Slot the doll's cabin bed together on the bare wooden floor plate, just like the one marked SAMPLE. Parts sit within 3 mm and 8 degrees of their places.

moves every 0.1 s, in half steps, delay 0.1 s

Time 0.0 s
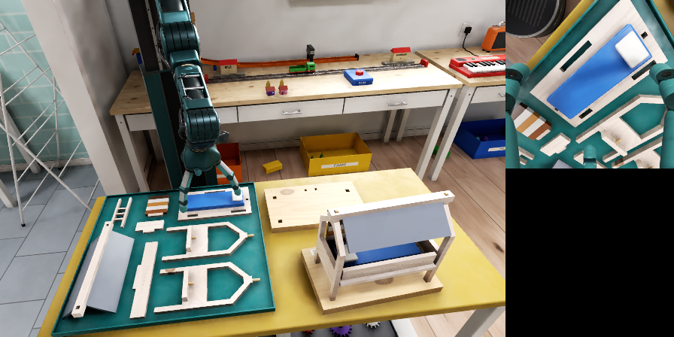C537 R462636406500600500540500408148t500416653i573542653m427542653e451553448

hold
R502502498498508498500t500506500i495497500m505497500
R503506495497520497500t500512500i490494500m510494500
R505508495497534495500t500511500i490494500m510494500
R507506492494544493500t500509500i491495500m509495500
R507508494496550491500t500506500i491495500m509495500
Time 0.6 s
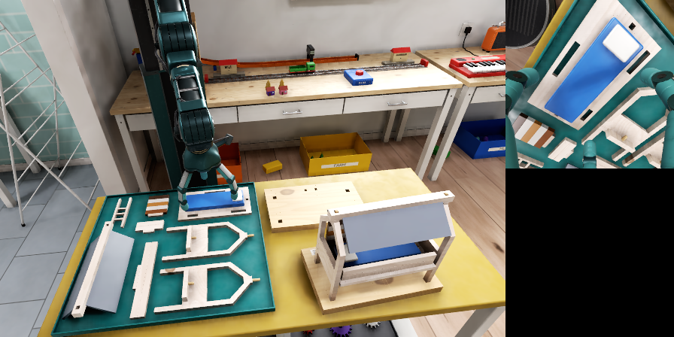C537 R463637404503600497521497402128t500427653i563536653m437536653e450554447

R509506496500556490500t500505500i491495500m509495500
R510500498506560489500t500505500i491495500m509495500
R511496502510560488500t500507500i491495500m509495500
R511494504512560487500t500508500i491495500m509495500
R510492506513558487500t500508500i492495500m508495500
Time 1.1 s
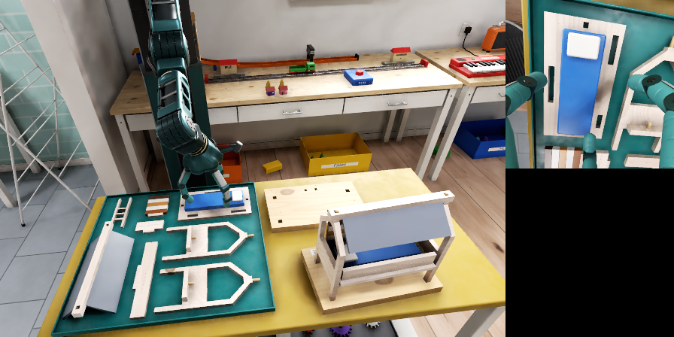C537 R466638404510599497467501406101t500437653i550529653m450529653e443559450

R510488508517558486500t500508500i496498500m504498500
R512486510521556485500t500508500i497498500m503498500
R513482512523554485500t500498500i499499500m501499500
R514478515525552484500t500505499i487493498m513493498
R512474516527546484500t500502500i499499500m501499500
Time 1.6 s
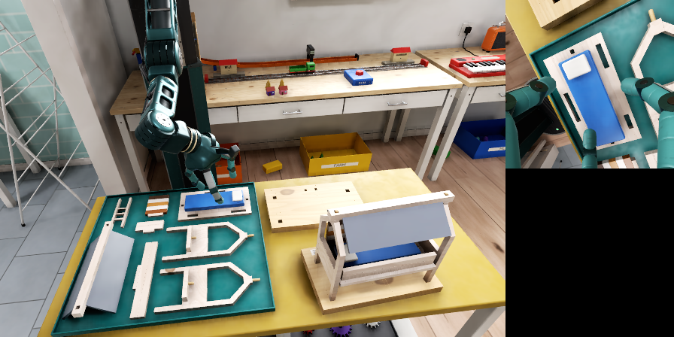C537 R469634407525597507425524438086t500445653i543525653m457525653e437566455

R512472516527536482500t500504500
R511472514525530484500t500502500
R509476514522524487500
R506484509514514491500
R503492503505506495500t500501500
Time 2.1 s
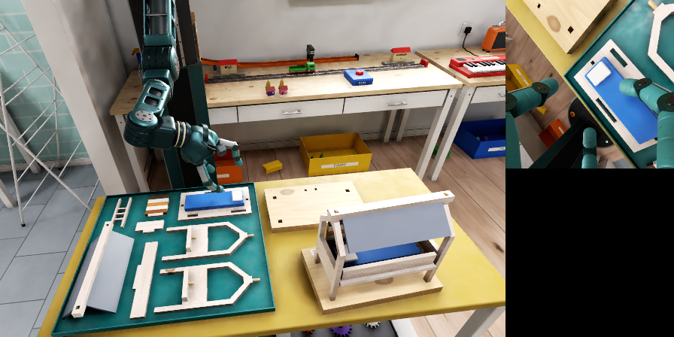C537 R473626411542589518416545471081t500450652i542524653m458524653e432570460

hold
hold
hold
B500500506
B500500521
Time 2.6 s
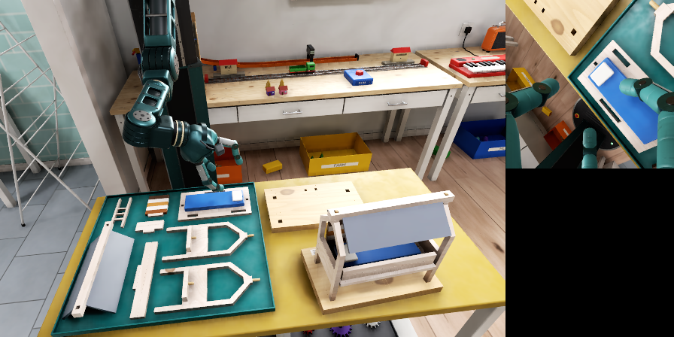C537 R473626411543588518416547473081t500451653i542524653m458524653e432571461

B500500539
R504500501 B500500548
B500500545
B500500531
R498500500 B502500511
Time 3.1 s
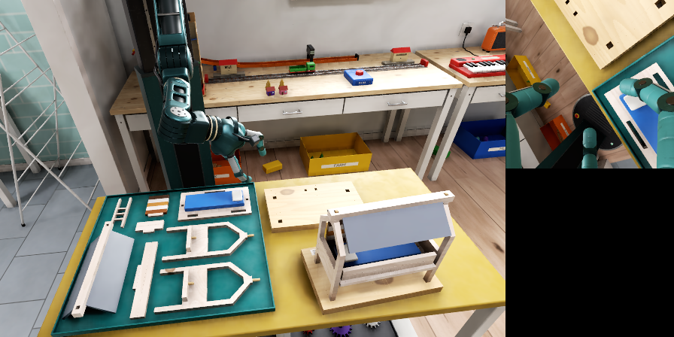C537 R491626420540588524421547461081t500451653i542524653m458524653e442571462

R494500499 B511500500
R495500497 B526500497
B541500499
B550500499
B553500500
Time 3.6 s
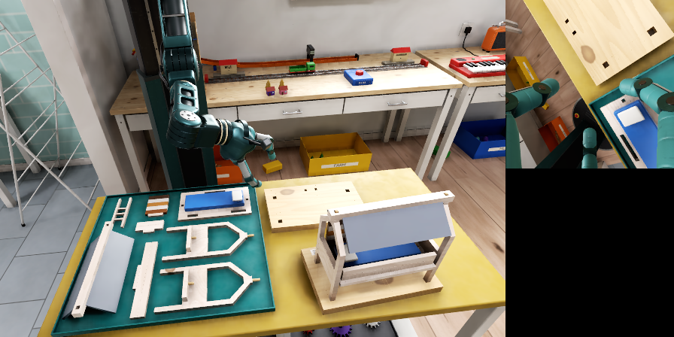C537 R498625410540588524421547460081t500451653i542524653m458524653e448571454

B549500500
B539500500
B524500500
B509500499
B501500491
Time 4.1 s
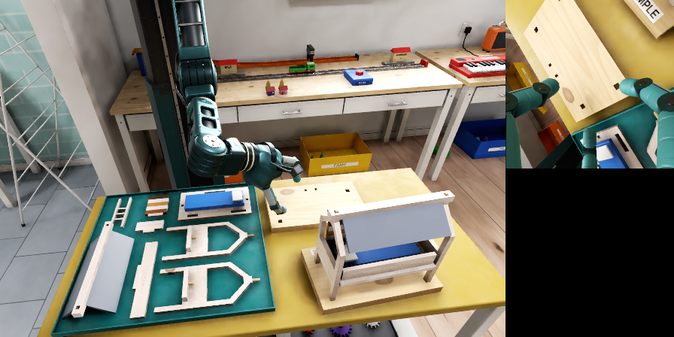C537 R510626391540588525421547460081t500451653i542524653m458524653e461571434

B499500477
R498500500 B499500461
B500500448
R497502495 B500500438
B500500433
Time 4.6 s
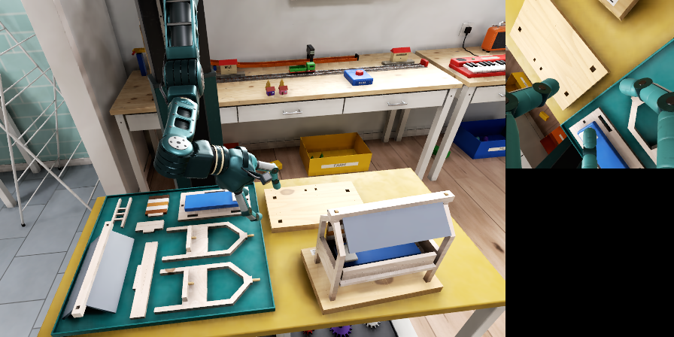C537 R494626384543588519417547471081t500451653i542524653m458524653e453571433

B500500430
B500500431
B500500436
B500500444
B500500456
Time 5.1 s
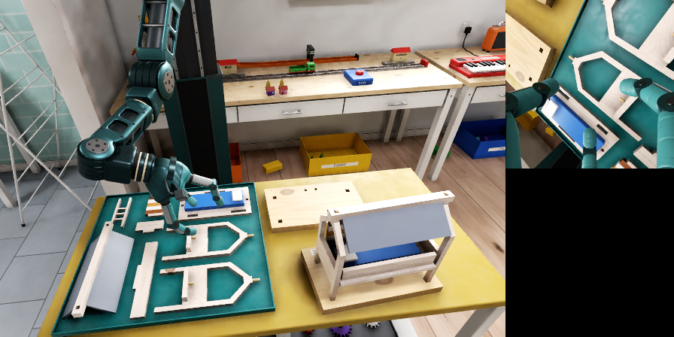C537 R460625374546588508412547493081t500451653i542524653m458524653e434571432

B500500469
R502500500 B500500484
R504500501
hold
hold
